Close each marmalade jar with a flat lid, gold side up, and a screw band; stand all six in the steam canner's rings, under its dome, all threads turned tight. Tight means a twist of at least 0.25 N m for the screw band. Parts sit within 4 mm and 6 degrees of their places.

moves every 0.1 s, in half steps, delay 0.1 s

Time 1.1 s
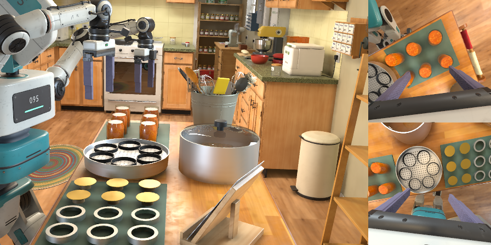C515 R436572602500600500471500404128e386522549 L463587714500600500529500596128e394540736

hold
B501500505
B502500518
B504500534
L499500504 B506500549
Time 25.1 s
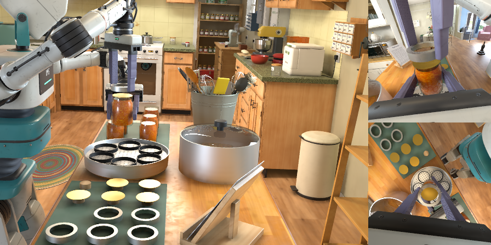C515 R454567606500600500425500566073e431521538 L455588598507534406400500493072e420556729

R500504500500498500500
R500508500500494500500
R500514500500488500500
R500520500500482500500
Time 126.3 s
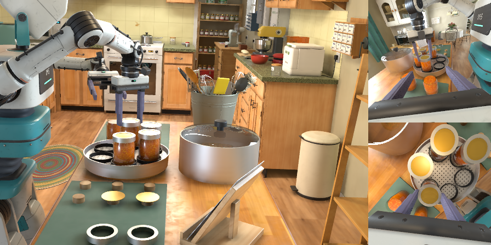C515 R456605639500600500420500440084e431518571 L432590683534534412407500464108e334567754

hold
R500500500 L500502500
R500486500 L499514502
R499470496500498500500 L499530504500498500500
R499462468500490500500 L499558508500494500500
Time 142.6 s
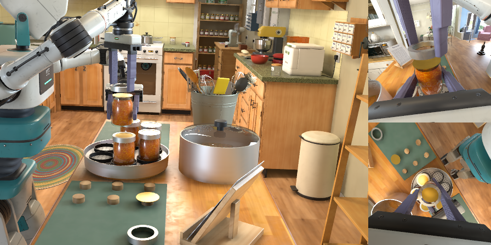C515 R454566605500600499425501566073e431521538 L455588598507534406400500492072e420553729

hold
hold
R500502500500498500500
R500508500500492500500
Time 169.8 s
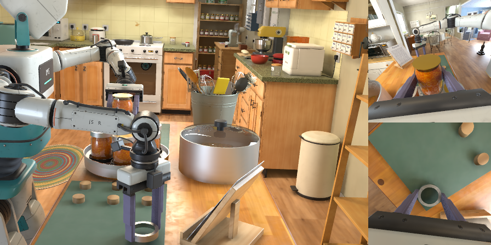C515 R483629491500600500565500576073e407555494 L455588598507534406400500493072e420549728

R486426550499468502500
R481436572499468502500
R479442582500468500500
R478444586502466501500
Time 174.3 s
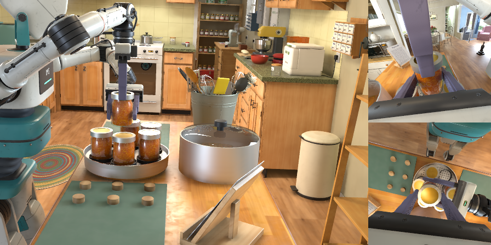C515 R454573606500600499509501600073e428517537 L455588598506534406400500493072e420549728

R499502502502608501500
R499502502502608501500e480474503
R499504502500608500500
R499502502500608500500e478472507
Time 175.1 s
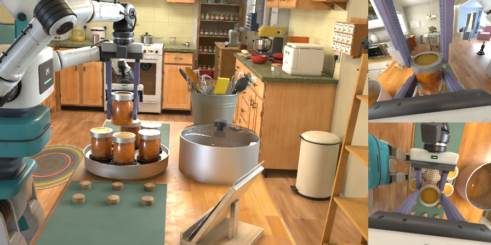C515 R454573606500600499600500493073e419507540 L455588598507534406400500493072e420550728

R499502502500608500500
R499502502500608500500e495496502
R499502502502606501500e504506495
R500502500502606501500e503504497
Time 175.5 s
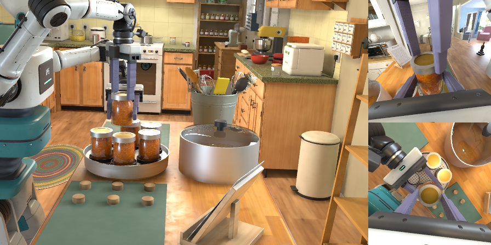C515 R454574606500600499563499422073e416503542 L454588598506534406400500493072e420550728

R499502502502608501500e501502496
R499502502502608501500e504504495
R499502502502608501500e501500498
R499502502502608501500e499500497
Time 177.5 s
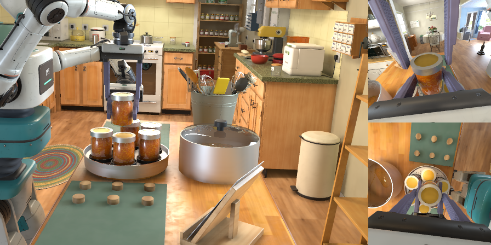C515 R454574606500600500400500493087e414502543 L454588598507534406400500493072e420549728

R500500500500402500500
R500500500500402500500e524524487
R500500500500402500500
R498500499500400500500
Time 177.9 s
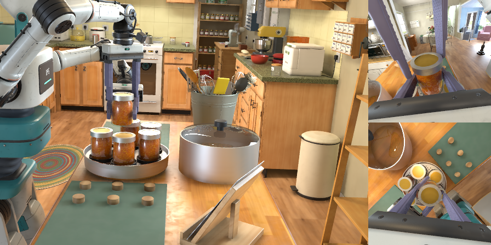C515 R454574606500600500430500428087e420507539 L455588598507534406400500493072e420549728

R500500500500400500500e520524492
R500500500500402500500
R500500500500402500500
R500500500500404500500e516522497
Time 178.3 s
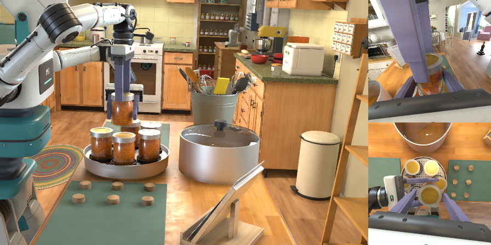C515 R454574606500600500509500400087e426515537 L455588598507534406400500493072e420549728

R500500500500418500500
R497500501498436499500
R500500500498464499500
hold
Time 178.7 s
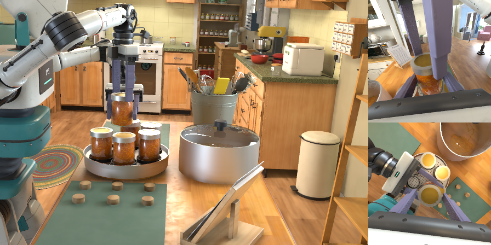C515 R454574606500600500559500419087e428518537 L455588598507534406400500493072e420549728

hold
R497500501500502500460
R497500501500502500460
R500500500500500500460
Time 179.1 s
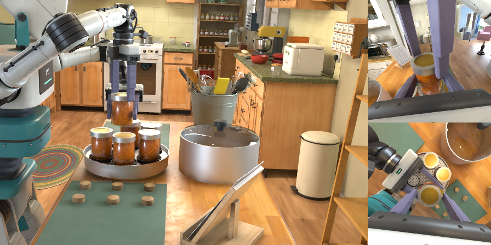C515 R454574606500600500562500422087e428518537 L455588598507534406400500493072e420549728

R500500500500500500460
R500498500502500501490
R500498500502500501490
R498500499500504500490
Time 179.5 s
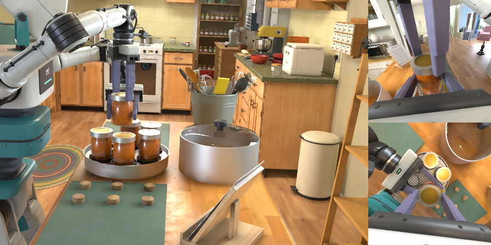C515 R454574606500600500562500422073e428518537 L455588598507534406400500493072e420549728

R497500501500530500500
R499500502500558500500e487482502
R499500502500580500500
R499498502502594501500
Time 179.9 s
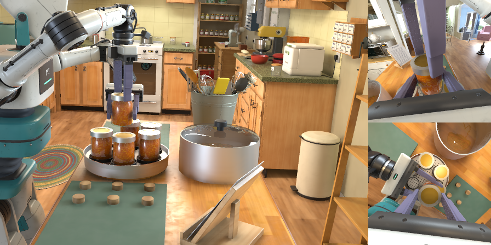C515 R454574606500600499543499410073e427516537 L454588598506534406400500493072e420549728

R499500502502598501500e480474503
R499500502502600501500
R497500501502600501500
R499500502503598499500e476474506
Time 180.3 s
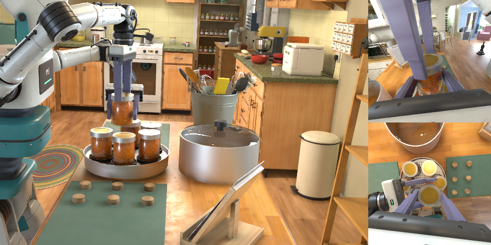C515 R454574606500600499461499408073e422510539 L454588598507534406400500493072e420549728

R500500500501598498500
R499498502500600500500
R499500502502600501500e474474512
R499500502503596499500
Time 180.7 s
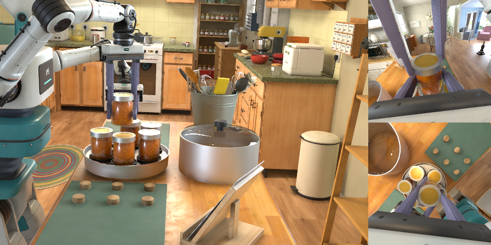C515 R454575606500600499412500452073e418505541 L454588598507534406400500493072e420550728

R498498499501578498500
R500500500500556500500
R500500500499534502500
R500500500 L502500501500494500500
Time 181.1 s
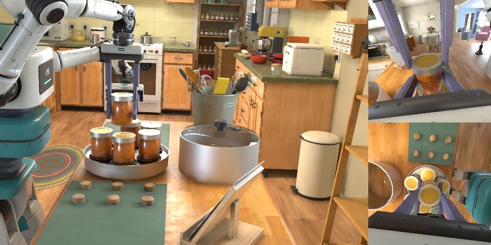C515 R454575606500600500400500507072e414501543 L454588598505534406400500495072e420550728

hold
hold
L502500501500496500536
hold
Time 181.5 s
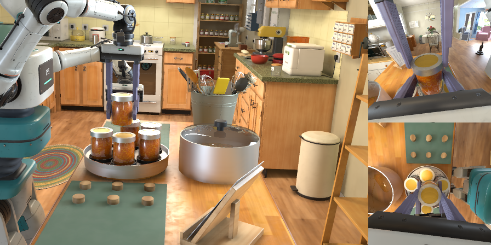C515 R454575606500600500401500511072e414501543 L454588598505534406400500494072e420550728

hold
hold
hold
L500502500
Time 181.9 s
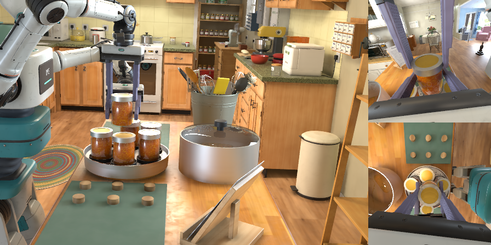C515 R454575606500600500401500513072e414501543 L455588598506534406400500494092e420550728

L499500502
R500496500 L500496513
R499496502 L498490529
R494496506500494500500 L496482554
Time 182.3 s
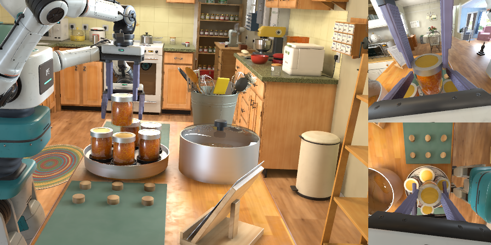C515 R454575606500600500401500513072e414501543 L455587600507534406400500493108e418550731

R486496514500488500500 L494474576
R479498524500480500500e497494514 L491474590500498500500
R473498535500470500500 L489478596500494500500
R468496542501466498500 L490486600500492500500
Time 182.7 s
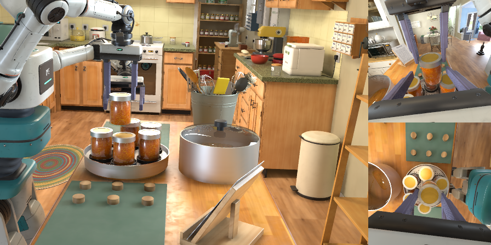C515 R452575609500600500400500504072e414500545 L453582614508534406400500491108e408550740

R466496543500464500500 L489494602502490501500e408508554
R464498542500464500500 L489498602502488501500e405510547
R466500541500464500500 L488500600500486500500e404518538
R470504536500464500500 L488500600500486500500
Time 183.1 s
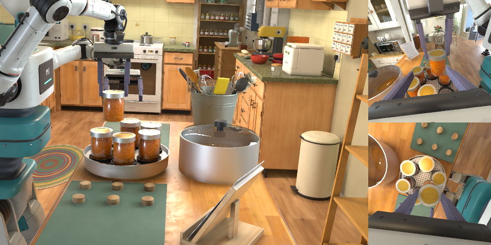C515 R443575620500600500404500473072e415500551 L451580640517534408402500481108e381553755

R474510531500464500500 L489500602500486500500
R479520524502462501500 L489502602502486501500
R484526520502462501500 L489502602502486501500
R490534511499464502500e518512510 L489500596499488502500
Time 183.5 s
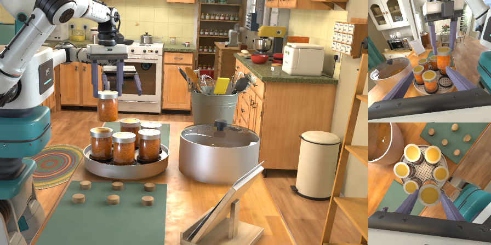C515 R438579626500600500415501447072e418503554 L448580662528534410405501470108e360561758

R494542506500464500500 L490500588499488502500
R497548503500464500500 L494500566502492501500
R500550500500464500500 L496502541502496501500
R501550498500466500500 L500502519
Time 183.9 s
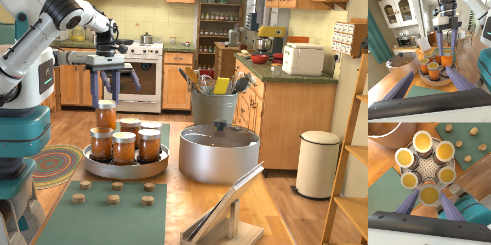C515 R437589627500600500434500425072e424507555 L446580679535534413407500463108e350565757

R500546500500468500500 L500500506
R500532500500476500500 L500500500500500500500
R498518499499486502500
R500506500500494500500
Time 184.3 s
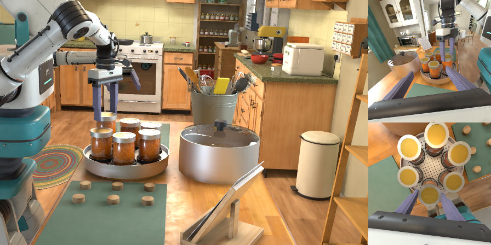C515 R437598627500600500450500413072e427511555 L446580681535534413407500462108e349565757

hold
hold
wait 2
R500496500
R500494500
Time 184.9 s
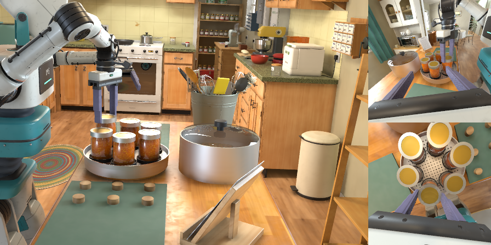C515 R437599627500600500453500412072e428512555 L446580681535534413407500462108e349565757

hold
hold
hold
R498504499e496496505
R497512501
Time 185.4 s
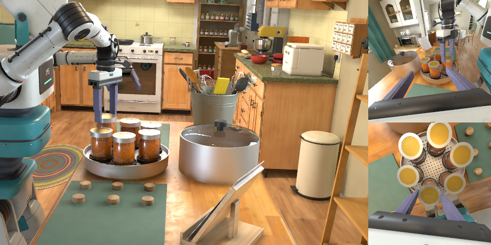C515 R437599627500600500452500412072e427511555 L446580680535534413407500462108e349565757

R497518501
R498520499
R499518497
R501512498500500500512
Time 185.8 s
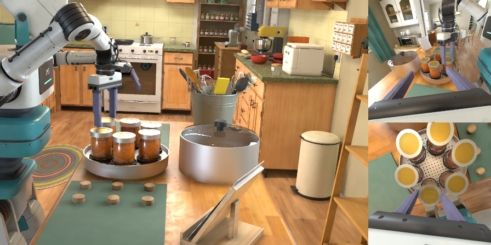C515 R436604627500600500452500412072e428513556 L446580681535534413407500462108e349565757

R500506500
hold
hold
R500498500
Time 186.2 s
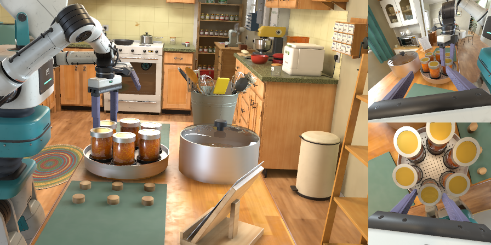C515 R436605627500600500452501412084e429513556 L446580680535534413407500462108e349565757

R500486500
R504470499498498499500
R527456495496492494500
R555452490495486490500
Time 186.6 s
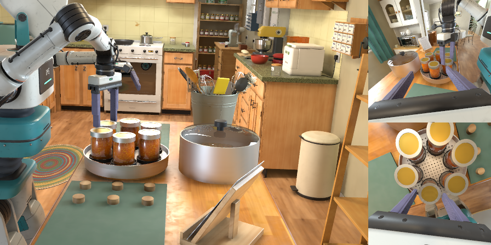C515 R437600627501600500454500411084e428512556 L446580680535534413407500462108e349565757

R582464485493480485500e496494501
R598480482492476480500e501500504
R604486482491474478500e506506502
R607488481492472476500e507508498
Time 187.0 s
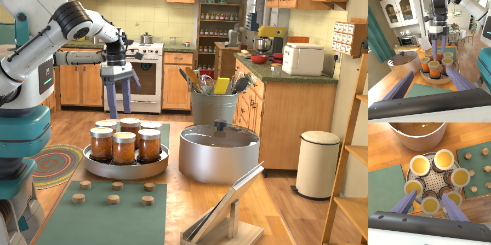C515 R456593624514599496469500405084e428512556 L446580681535534413407500462108e349565757

R608486483494472476500e506508496
R607486485496472475500e507510492
R607486485498474476500e507512486
R605486484498474476500
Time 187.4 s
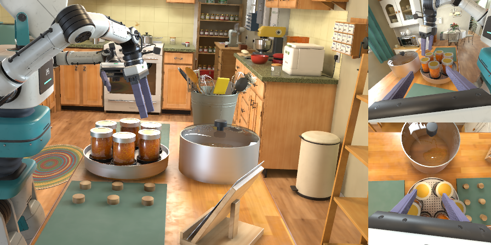C515 R480590620532595497490500401084e430515554 L446580681535534413407500462108e349565757

R605484486501472475500
R607484487502472475500
R606484489502474475500e511522481
R603484490502474475500e511522481
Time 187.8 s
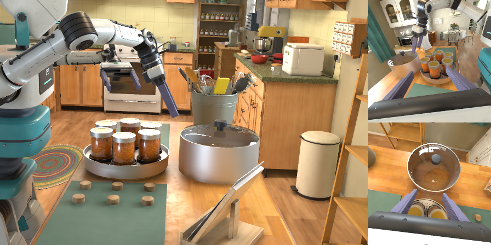C515 R504587617548588505511500401084e433520550 L446580680535534413407500462108e349565757

R599482491504474476500e512528479
R591484490505476479500e514532479
R566490494506482483500e512526485
R541492498504490489500
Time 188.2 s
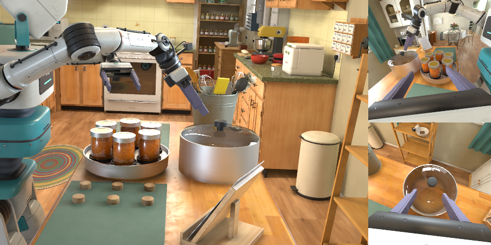C515 R524583615559579517529500404084e436526546 L446580680535534413407500462108e349565757

R520496498502496494500
R506498500
hold
R499500502
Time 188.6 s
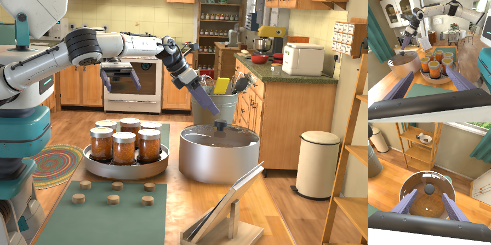C515 R528583615561577520532500405084e436527545 L446580680535534413407500462108e349565757

hold
hold
R499502502
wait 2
R500502500
hold
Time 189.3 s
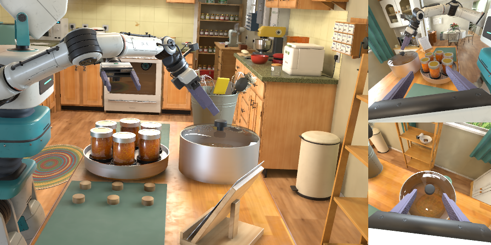C515 R528583615561577520532500405084e436527546 L446580681535534413407500462108e349565757

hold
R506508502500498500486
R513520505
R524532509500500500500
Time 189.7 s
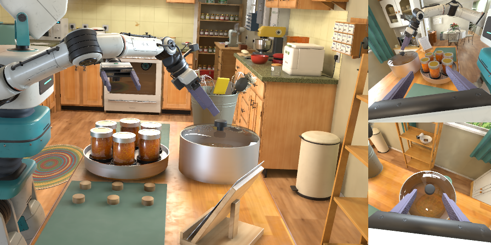C515 R528584615561577521532500405084e437528546 L446580680535534413407500462108e349565757

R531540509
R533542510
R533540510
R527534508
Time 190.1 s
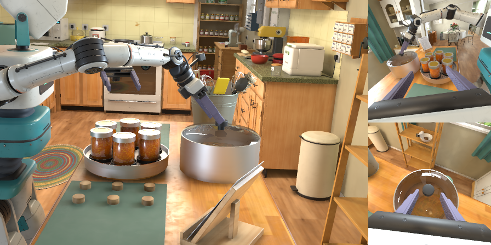C515 R535593617560577521532500405070e441536552 L446580680535534413407500462108e349565757

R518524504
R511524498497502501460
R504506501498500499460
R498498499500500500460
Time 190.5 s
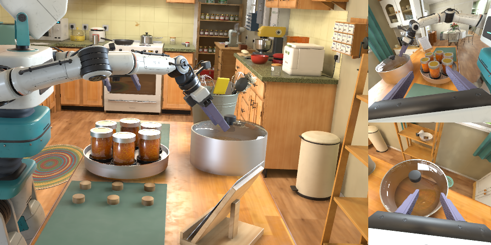C515 R539598618561577521532500405070e442539554 L446580680535534413407500462108e350565757

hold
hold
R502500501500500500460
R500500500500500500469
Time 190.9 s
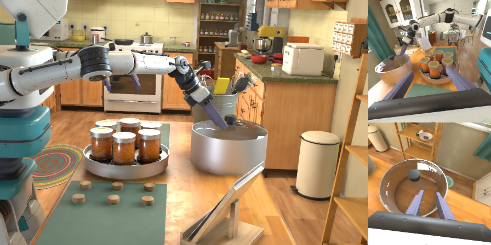C515 R539598618561577521532500405020e442539554 L446580680535534413407500462108e349565757

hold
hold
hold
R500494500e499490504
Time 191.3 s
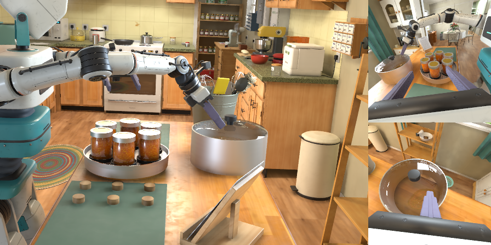C515 R539598618561577521533500405000e442539554 L446580680535534413407500462108e349565757

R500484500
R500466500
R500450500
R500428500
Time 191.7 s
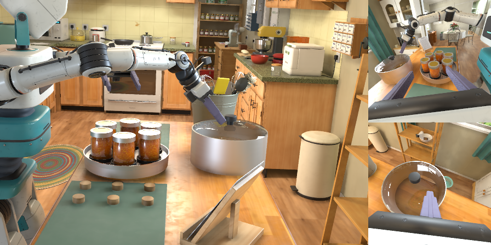C515 R539591618561577521532500405000e441536555 L446580680535534413407500462108e349565757

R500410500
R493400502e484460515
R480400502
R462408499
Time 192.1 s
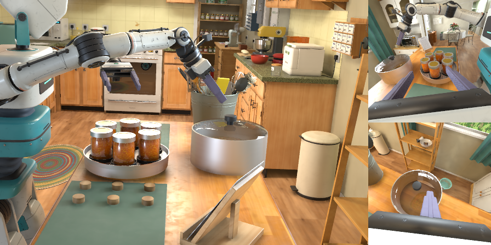C515 R538572618561577521533500405000e439530557 L446580680535534413407500462108e349565757

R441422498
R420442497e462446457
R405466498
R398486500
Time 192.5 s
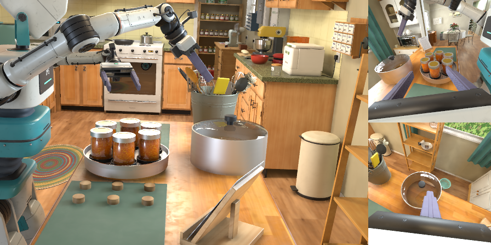C515 R523557618561576521532500405000e433519551 L446580681535534413407500463108e349565757

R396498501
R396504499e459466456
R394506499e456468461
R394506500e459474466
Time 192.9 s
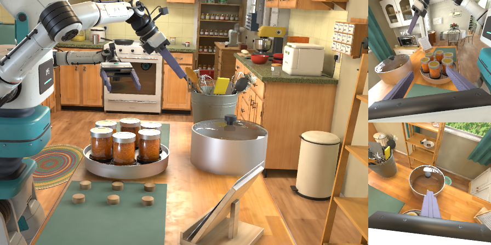C515 R497556618562576521532500405000e421510537 L446580681535534413407500463108e350565757

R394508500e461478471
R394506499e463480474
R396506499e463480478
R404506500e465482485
